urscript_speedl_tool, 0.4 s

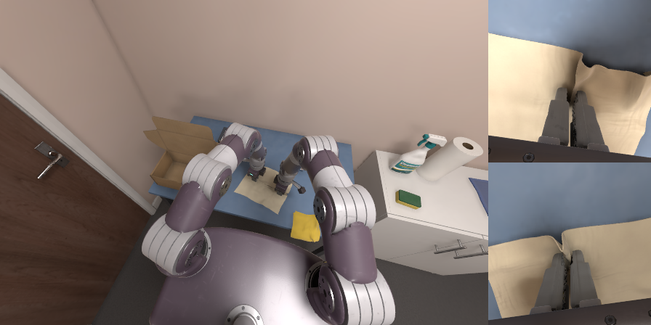R 185 864 413, 0 100 0, -50 0 -86, 10. L 59 864 493, 0 100 0, 51 0 86, 10. Base. Camera 1678, 0 82 57, 100 0 0

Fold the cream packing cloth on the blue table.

speedl(in_tool([0.000, 0.007, 0.000, 0.01, -0.01, 0.00]), a=5) # right
rq_move(252) # right
speedl(in_tool([0.000, -0.008, 0.000, 0.00, -0.02, 0.00]), a=5) # left
rq_move(252) # left
set_base([0.000, 0.000, 0.000])
